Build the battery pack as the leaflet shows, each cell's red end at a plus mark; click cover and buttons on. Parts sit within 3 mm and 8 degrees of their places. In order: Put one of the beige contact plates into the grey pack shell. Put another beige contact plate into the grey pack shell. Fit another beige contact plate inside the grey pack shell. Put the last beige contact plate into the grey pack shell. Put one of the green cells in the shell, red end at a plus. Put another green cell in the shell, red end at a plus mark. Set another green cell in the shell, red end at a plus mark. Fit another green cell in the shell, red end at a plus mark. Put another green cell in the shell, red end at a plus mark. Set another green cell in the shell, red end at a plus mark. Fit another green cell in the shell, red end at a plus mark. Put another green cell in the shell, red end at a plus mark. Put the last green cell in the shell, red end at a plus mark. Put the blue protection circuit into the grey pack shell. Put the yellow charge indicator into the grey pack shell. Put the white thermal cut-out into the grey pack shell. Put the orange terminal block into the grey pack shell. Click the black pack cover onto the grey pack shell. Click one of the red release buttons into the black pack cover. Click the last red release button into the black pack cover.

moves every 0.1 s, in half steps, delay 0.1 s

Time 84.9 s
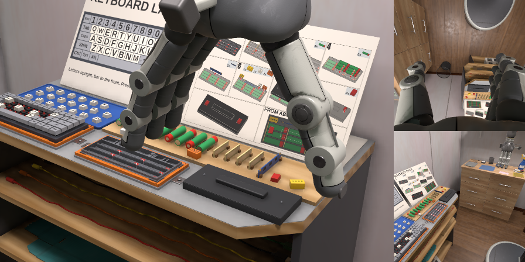C525 R510553358500600500416500555152t500408676i530590678m500590678r470590678e423449328

hold
Ri500503499r500503499
Ri500513494r500513494
Ri500520490r500520490
Ri500528482r500528482
Ri500522485r500522485
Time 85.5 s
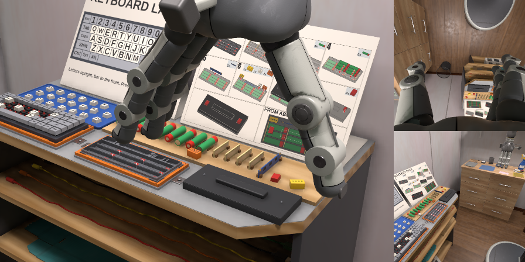C525 R510553358500600500416500555152t500408676i530609669m500590678r470609669e423449328

Ri500515489r500515489
Ri500508494r500508494
hold
Rt500501500m500499500
R494504508t500509500m500491500
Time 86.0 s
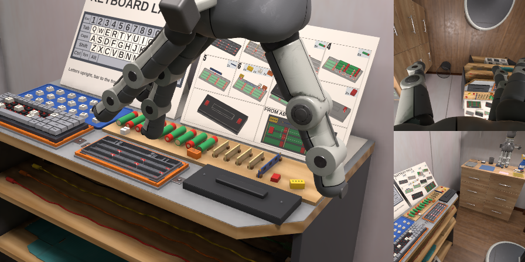C525 R510553358500600500416500555152t500407676i530624658m500590678r470624658e423449328

R484508522t500512500m500488500
R465518551t500511500m500489500
R446528581t500509499m500490499
R434534597500502500500t500508499m500489499
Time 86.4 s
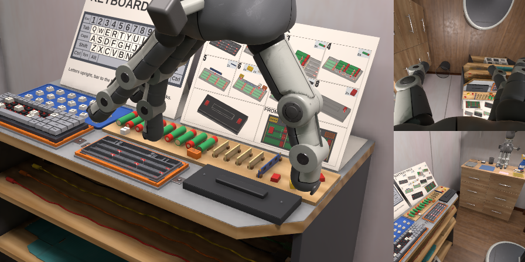C525 R505557366500600500416500555135t500419676i530624658m500577679r470624658e421448331

R432536599t500507500m500489500
R432536599t500507500m500488500
R432536599t500507500m500495500
R432536599t500508500m500495500
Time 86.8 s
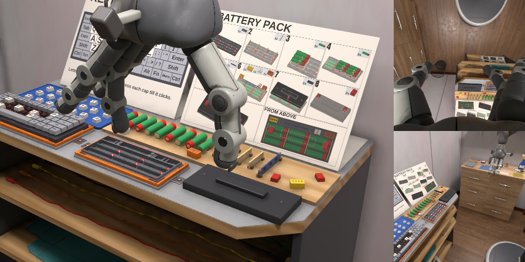C525 R490565389500600499417500556114t500427676i530624658m500564678r470624658e422448337

R432536599502502500500t500508500e530510521
R432536599t500500501m500493500e537514525
R432536599t500512501i500498502m500474499r500498502
R432536599t500503499i500501499m500500499r500501499
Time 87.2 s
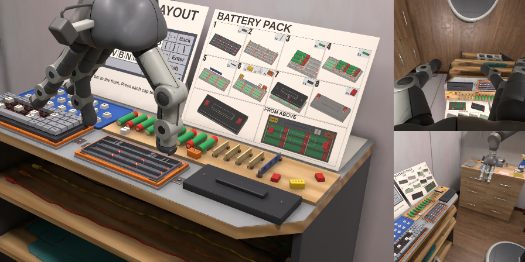C525 R475573411500600499418500557103t500433677i530624658m500559678r470624658e430451343

R432536599t500504499m500506500
R432536599502502500500
R434536599i500502498r500502498
R446528581
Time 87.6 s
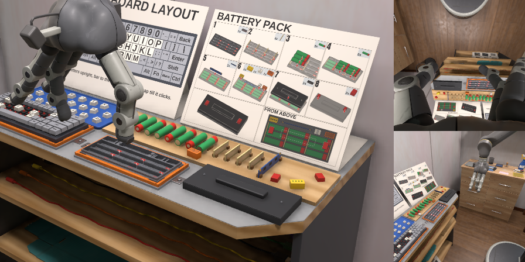C525 R461581433500600499418501558099t500437676i530623659m500559678r470623659e438457357

R463518555
R483508526i500503497r500503497
R496504508
hold
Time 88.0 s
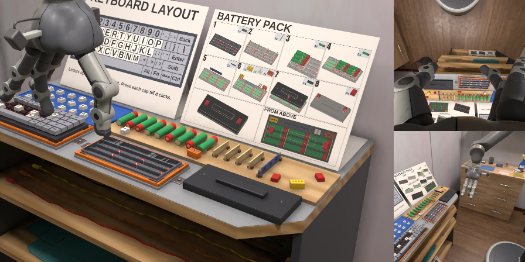C525 R454585443500600500418501558099t500438676i530622659m500560678r470622659e440460363

hold
R500498498
B503500500
B512500500
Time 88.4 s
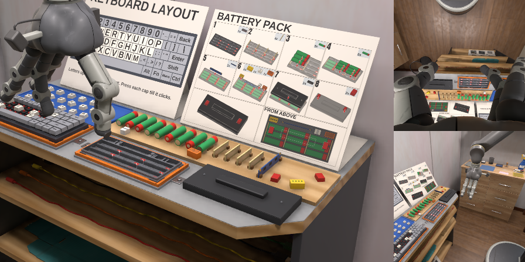C525 R454585443500600500418500557099t500438676i530622659m500560678r470622659e440460363

B524500500
B536500500
B545500500
B553500500
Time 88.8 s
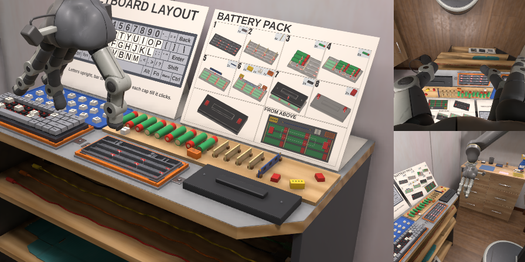C525 R461584454500600500418500557099t500438676i530622659m500560678r470622659e448460375

B559500500
B563500500
B564500500
B564500500
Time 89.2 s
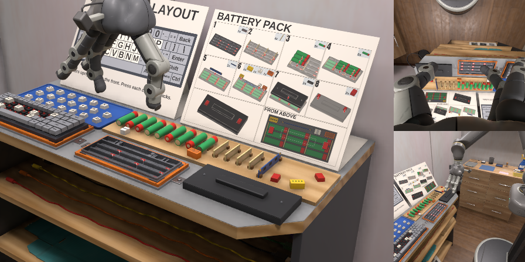C525 R475585476500600500418500557099t500438676i530622659m500560678r470622659e463460398

B560500500
B554500500
B546500500
B536500500
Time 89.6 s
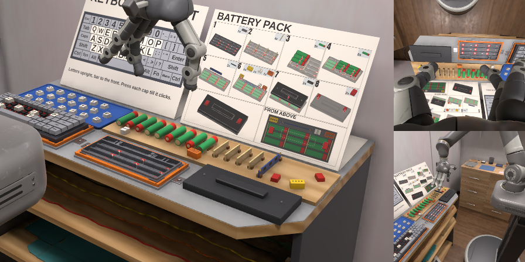C525 R489585497500600500418500557099t500438676i530622659m500560678r470622659e476460418

B525500500
B514500500
hold
hold
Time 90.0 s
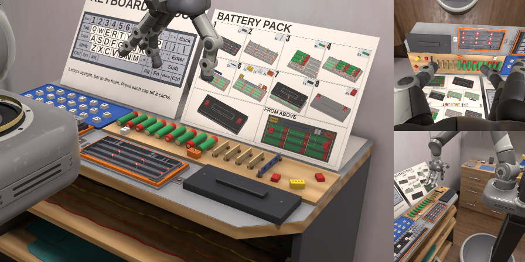C525 R494585505500600500418500557099t500438676i530622659m500560678r470622659e480460424

hold
hold
hold
hold
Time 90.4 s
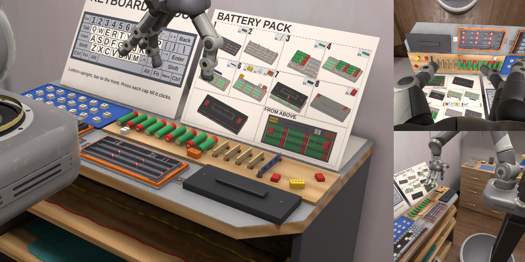C525 R494585505500600500418500557099t500438676i530622659m500560678r470622659e480460424

R510512502t500504500i500502498m500496500r500502498
R526530503t500512500m500488500
R550560507
R570582510i500503497m500488498r500503497
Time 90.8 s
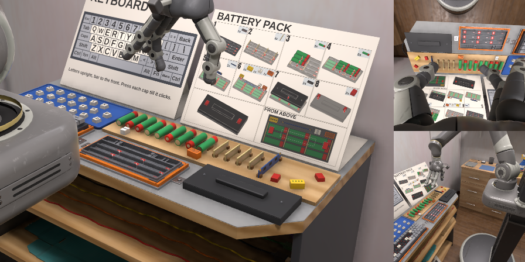C525 R498589505500600500418500557087t500443676i530621660m500554678r470621660e485464427

R578592510502498502500t500505500m500488490
R580592512t500507495m500488486
R580592510t500510489m500488485
R578592512502500500500t500512484m500490490
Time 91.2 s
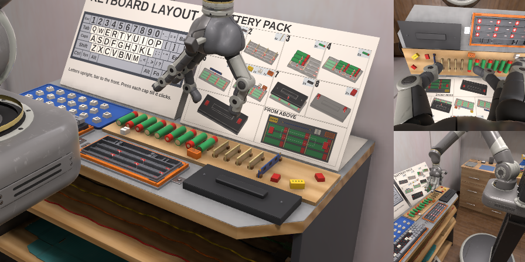C525 R515609507499600500418499557062t500452674i530621661m500538667r470621661e499479434

R580594512t500512485m500490495
R578590510t500509490m500491498
R558566507t500506496m500488500
R534540503502498498500t500504499m500488500
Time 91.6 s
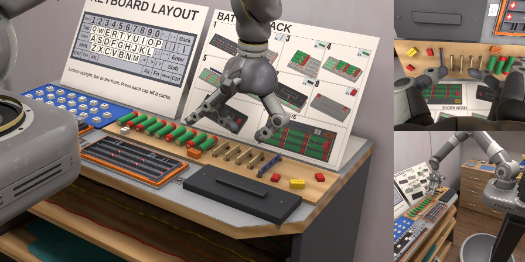C525 R531629509498600500418498557037t500466658i530621661m500526660r470621661e509496439

R516516502t500504501m500488500
R506504502t500505502m500495500
Rt500512501m500496500
Rt500512500
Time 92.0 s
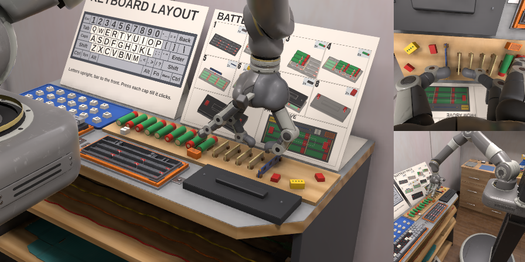C525 R535632510498600501417498556021t500471658i530621661m500515660r470621661e510498439

Rt500512500
Rt500500499i500503497m500496499r500503497
Rt500503496i500501499m500488494r500501499
Rt500503499i500504496m500500499r500504496
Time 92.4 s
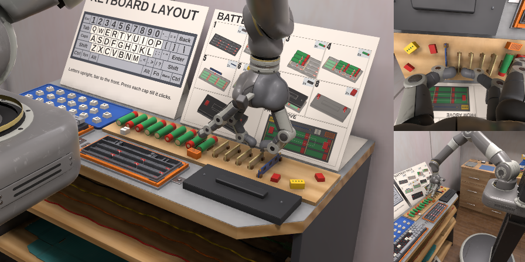C525 R535632510499600501417498556008t500481658i530620661m500512660r470620661e510498439

Rt500505498i500503497m500495497r500504497
R500502500t500510496i500500499m500490494r500500499
R498510500t500502501i500503497m500504502r500505496
R498520500502502502500t500500502i500503497m500507504
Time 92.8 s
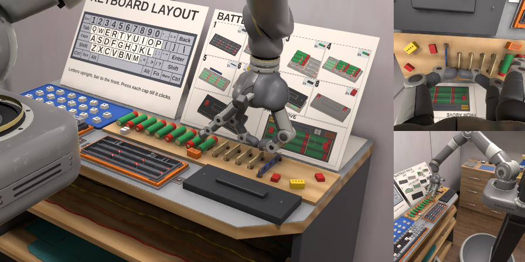C525 R535633510499600501417498556000t500486656i530617664m500505656r470620661e510499439

R498524500i500505496
R500522500500500500500e508518502
R500516500
R500512500i500505496
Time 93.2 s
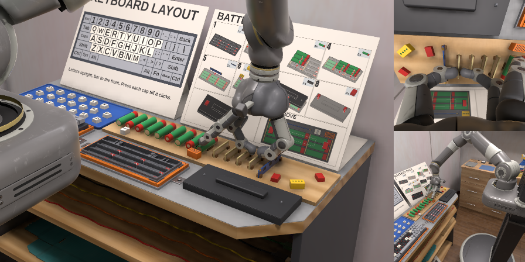C525 R534638510498600501418497556004t500485658i530620662m500513660r470625657e512502440

Ri500504496
Ri500504496
Ri500504496
Ri500504496
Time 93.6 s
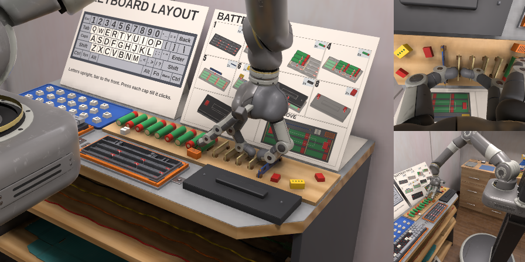C525 R534639510498600502418497556004t500485658i530621660m500513660r470625657e512502440

Rt500504500m500496500
Rt500505500m500495500
Ri500503497m500495500
Rt500499500m500499500
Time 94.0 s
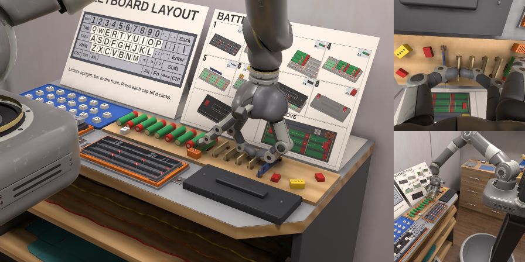C525 R534638510498600502418498556000t500488658i530621660m500509660r470625657e512502440

Rt500502499i500502498m500497498r500498502
Rt500503498i500498501m500495497r500494505
Ri500495504r500493506
R500500500i500494505r500492506
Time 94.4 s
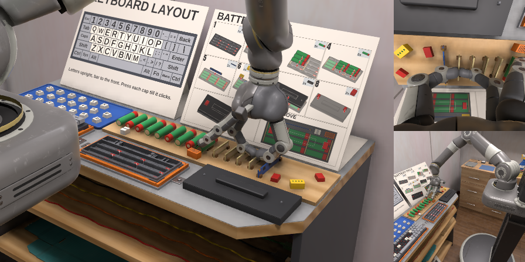C525 R534638510498600502418497556000t500488658i530619662m500508659r470622660e512502440

R500496500i500494504r500492506
R500490500i500496503r500492506
R496484500i500496503r500492505
R482476498i500494504r500492505
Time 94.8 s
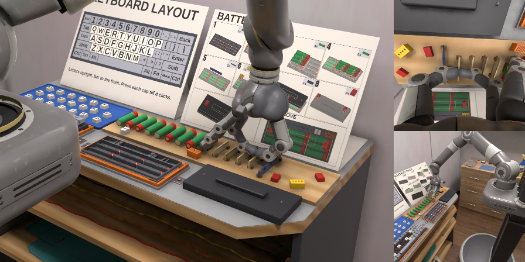C525 R534637510498600502418497556000t500488658i530612667m500508660r470613666e512501439

R462474497i500496502r500492505
R428482494i500499501r500492505
R394494492i500498501r500492504
R380500491i500496502
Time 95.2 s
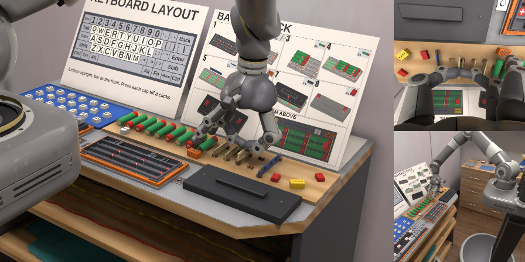C525 R522633509498600502418497557000t500488658i530609670m500508660r470603672e506492441

R380500491i500497502r500496502
R380500489i500497501r500498501
R380500491i500497502
R378500491i500498501e451474529
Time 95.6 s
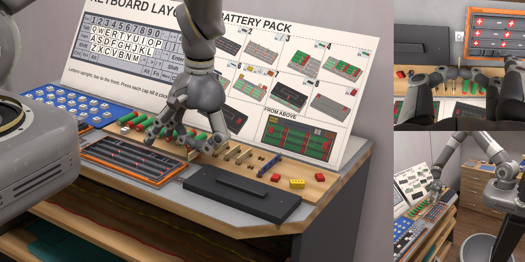C525 R496633507499600502418498557000t500488658i530604672m500508660r470598675e495484447

R384500491i500497501
R416500492
R448500495
R476500499i500497501
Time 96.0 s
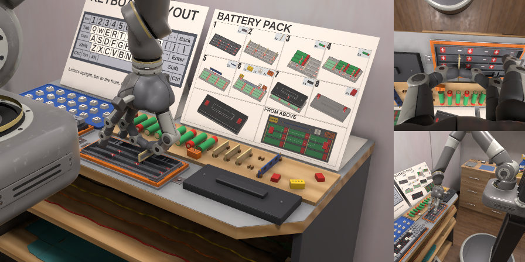C525 R474633506499600502418498557000t500488658i530600674m500508660r470598675e485480453

hold
hold
hold
R502508500504498500500
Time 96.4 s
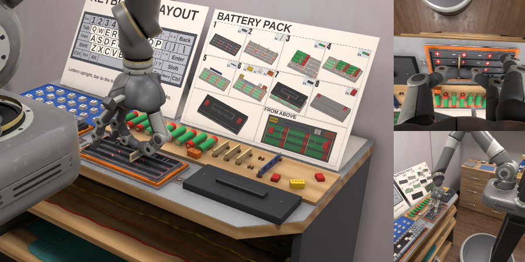C525 R472633506498600502418498557000t500488658i530598674m500508660r470598675e485481453

R502516500508498500500
R500514498
R500510498
R500506498
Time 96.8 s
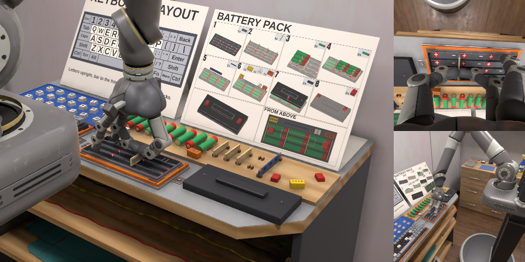C525 R472636506498600505417496556000t500488658i530598674m500508660r470598675e485481454

R498502498
R498504498500500504500
R502508498502500508500
R506510500502500510500
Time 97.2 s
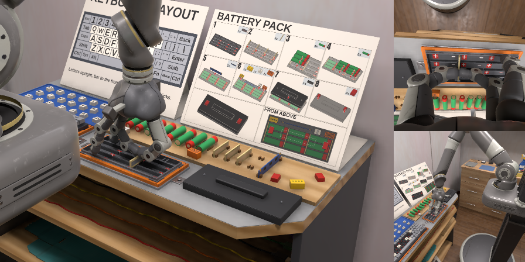C525 R472637505496600505417494556000t500488658i530598674m500508660r470598675e487483453

R504508500500500508500
hold
R500500500500500502500
hold
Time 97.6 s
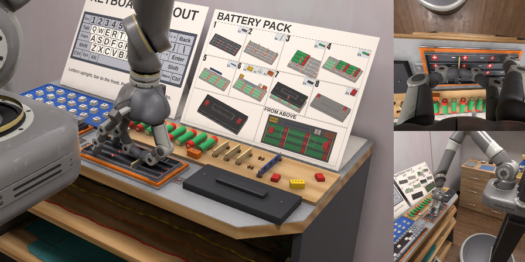C525 R472638505492600506417490556000t500488658i530598674m500508660r470598675e492485451

R500500500
Rm500497499
Rt500501500m500499500
Rt500499500m500501500
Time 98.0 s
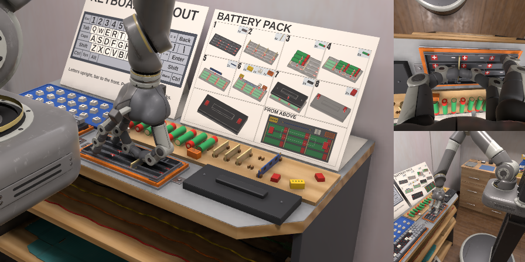C525 R472638505491599506418490556000t500488658i530598674m500508660r470598675e492485451

Rt500497500i500509495m500505500r500509495
Ri500515491r500516490
Rt500497500i500516490r500519488
Ri500514491r500518488
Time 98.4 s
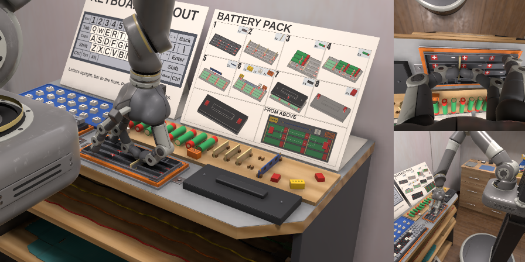C525 R472638505491599506418490556003t500486658i530608669m500512660r470608669e492485451

Rt500499500i500510493r500512491
Ri500508494r500507494
R500492500i500507494r500502498
R502484500r500505496
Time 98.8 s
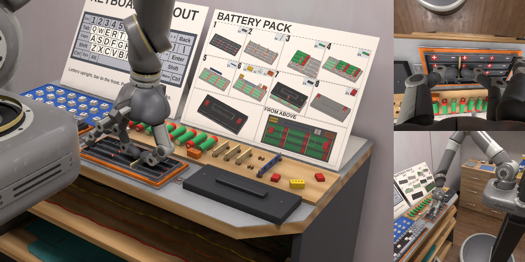C525 R472638505491599506418490556005t500485658i530620661m500513660r470620661e492485451

R516474502i500504497r500505496
R536470505r500505496
R568480511
R594494516
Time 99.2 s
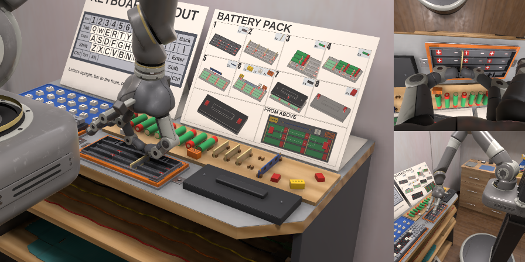C525 R478632506492599506417490555005t500485658i530625656m500513660r470624658e495483445

R606502518500500502500
R608502518
R608500518
R608500520502502500500
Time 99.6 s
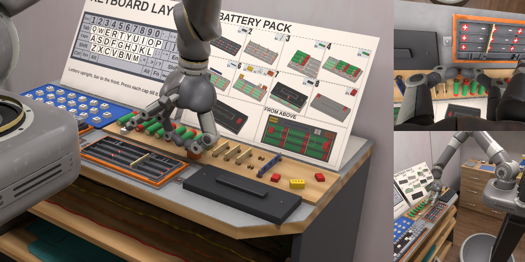C525 R501632510491599506417489555005t500485658i530625657m500513660r470625657e506491439

R608502520
R604502516502500500500
R578500512
R548500507
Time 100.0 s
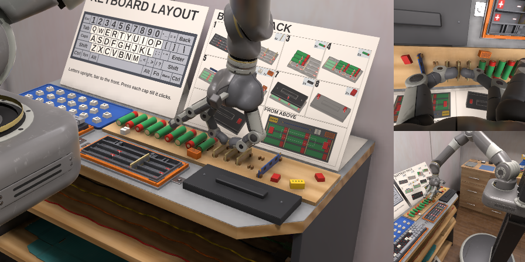C525 R524633513490599507418488556005t500485658i530625657m500513660r470625657e513500436

R520500504
hold
hold
hold
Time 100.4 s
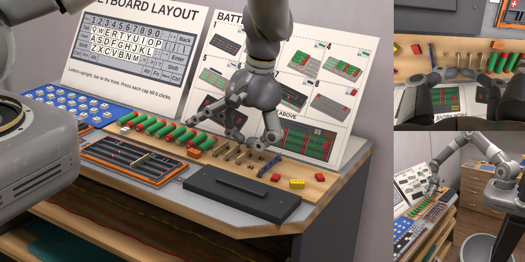C525 R528633514490599507418488556005t500485658i530625657m500513660r470625657e514501436

R498510502
R498522502
R500526502e510522504
R500522500
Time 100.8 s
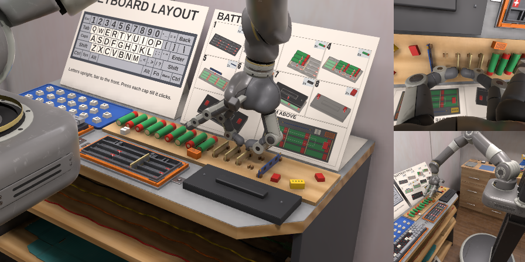C525 R528636514490599507418488556005t500485658i530625657m500513660r470625657e514504437

R500518498
R500512500
hold
hold
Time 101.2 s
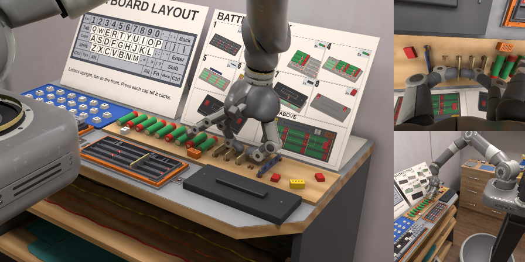C525 R528639514490599507418488556005t500485658i530625657m500513660r470625657e515506437

hold
Rt500505500m500495500
hold
Rm500495500
Rt500499500m500499500
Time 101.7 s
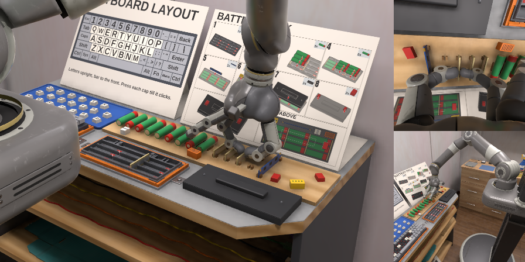C525 R528639514490599507418488556000t500488658i530625657m500510660r470625657e515506437

Rt500501499i500497503m500497498r500497503
Rt500501498i500493506m500496497r500493506
Rt500503498i500493506m500495497r500493506
Ri500492506r500492506
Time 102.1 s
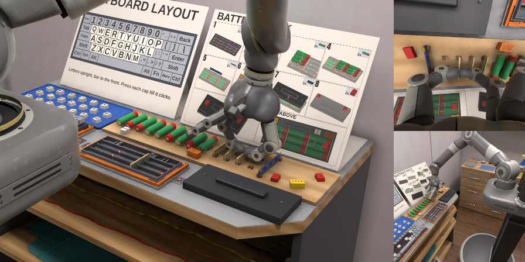C525 R528639514490599507418488556000t500488658i530621660m500509659r470621660e515506437

R500498500i500492506r500492506
R500496500i500492506r500492506
R500492500i500492505r500492505
R498486500i500492505r500492505
